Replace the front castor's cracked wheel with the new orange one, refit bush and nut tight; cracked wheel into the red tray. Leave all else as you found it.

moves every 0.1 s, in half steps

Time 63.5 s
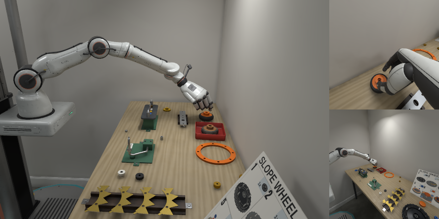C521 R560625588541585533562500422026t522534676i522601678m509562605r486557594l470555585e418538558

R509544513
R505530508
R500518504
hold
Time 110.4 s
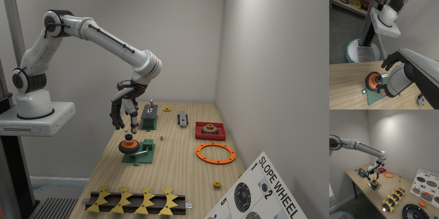C521 R462607478508599494425510565068t520522677i534612678m509612678r486557591l470555580e397508505

R465460516486470483500
R463460516484468484500r500500502l500500502
R463460516484470486500l500501502
R465462516484470486500r500500501
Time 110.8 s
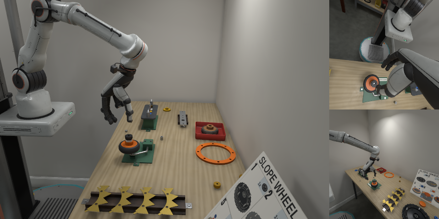C521 R455598481524596486415528544069t521521677i534612678m509612678r486557593l470555583e382495515

R465462516486470485500l500501502
R467466514487472487500
R473470511489476489500
R481478508493484493500
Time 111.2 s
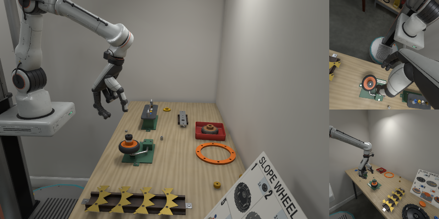C521 R450591484537591483412541523069t521521677i534612678m509612678r486557594l469556585e365487523

R486486505496490496500
hold
R496498500
hold
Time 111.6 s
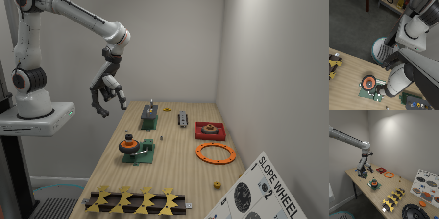C521 R449590484539591483411542520069t521521677i534612678m509612678r486557594l469556585e362485524

hold
hold
hold
hold
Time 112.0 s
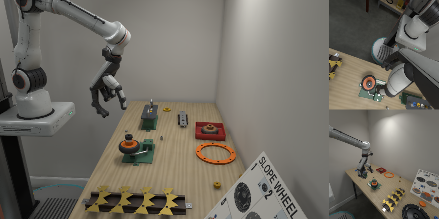C521 R449590484538591483411541520069t521521677i534612678m509612678r486557594l469556585e362485524

hold
hold
hold
hold
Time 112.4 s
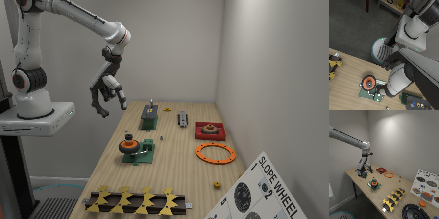C521 R449590484538591483411541520069t521521677i534612678m509612678r486557594l469556585e362485524

done
